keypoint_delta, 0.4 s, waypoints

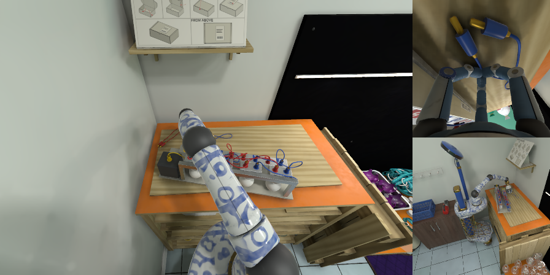R -8 718 646, 33 93 15, 69 -34 64, 0, tips 0 -6 135, 7 5 135, -6 4 136. Base. Head -3 46. Camera 1597, 0 72 70, 100 0 0

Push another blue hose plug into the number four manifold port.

R501501500481508482517490516t500485498i511506497m489506497 B500500500 E500501
